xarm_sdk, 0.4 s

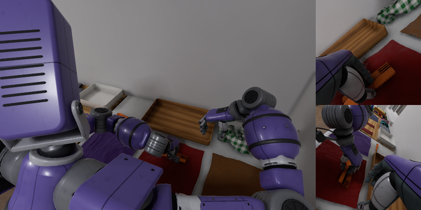R 475 -308 973, 0 0 -100, 17 99 0, 45, tips 15 17 124, 21 76 126, 4 77 125, -12 77 122. L 431 -163 810, 3 1 -100, -99 11 -3, 11, tips 15 -33 124, 21 -60 125, 4 -59 125, -13 -54 121. Base. Camera -10 -309 1468, 71 34 -61, 41 -91 -3
right.set_servo_cartesian([474.7, -307.6, 973.0, -180.0, -0.2, 170.2])
right.set_gripper_position(401)
right.move_thumb(15.0, 16.7, 124.5)
right.move_index(21.0, 76.5, 125.6)
right.move_middle(4.0, 77.3, 125.4)
right.move_ring(-12.4, 77.4, 121.8)
left.set_servo_cartesian([431.0, -163.4, 809.7, -178.4, 0.5, -96.4])
left.set_gripper_position(98)
left.move_thumb(14.9, -33.2, 124.4)
left.move_index(21.4, -59.8, 125.0)
left.move_middle(4.2, -58.6, 125.3)
left.move_ring(-13.2, -54.0, 121.3)
base.move(0.0, 0.0, 0.0)

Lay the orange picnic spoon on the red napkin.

right.set_servo_cartesian([474.8, -307.7, 973.3, -180.0, -0.2, 170.2])
right.move_thumb(15.0, 16.4, 124.5)
right.move_index(21.0, 76.6, 125.6)
right.move_middle(4.1, 77.4, 125.4)
right.move_ring(-12.4, 77.8, 121.7)
left.set_servo_cartesian([431.0, -162.8, 800.1, -178.3, 0.5, -96.4])
left.set_gripper_position(0)
left.move_thumb(14.5, -48.0, 119.5)
left.move_index(20.8, -52.5, 122.4)
left.move_middle(4.6, -53.4, 123.2)
left.move_ring(-13.2, -53.6, 121.1)
base.move(0.0, -0.1, 0.0)
